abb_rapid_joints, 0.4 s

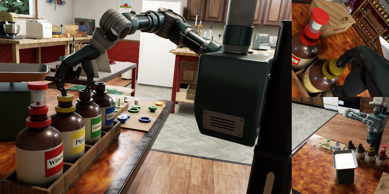R joints 115 8 -93 104 81 -63 61, 434 209 1008, 2 2 -100, 74 67 3, 47, tips 15 16 124, 24 77 126, 6 77 125, -10 40 66, -21 39 60. Torso joints 576. Base. Camera -111 764 1202, 47 -84 -25, -86 -50 7
MoveAbsJ [115.0,8.4,-92.9,104.1,81.2,-62.7,61.2], vmax, fine, tool0;
g_MoveTo 46.7;
Set_thumb [14.8,15.7,124.4];
Set_index [23.8,77.2,125.6];
Set_middle [6.1,77.5,125.2];
Set_ring [-10.0,40.1,65.8];
Set_little [-21.5,39.0,59.6];
Set_torso [575.7];
Set_base [0.0,0.0,0.0];

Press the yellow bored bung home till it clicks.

MoveAbsJ [119.3,14.6,-90.4,102.9,89.8,-68.1,55.8], vmax, fine, tool0;
g_MoveTo 46.4;
Set_thumb [14.9,16.1,124.4];
Set_index [23.7,77.6,125.2];
Set_middle [6.9,77.6,125.2];
Set_ring [-10.1,40.0,65.6];
Set_little [-21.2,39.0,59.7];
Set_base [0.1,0.1,0.1];
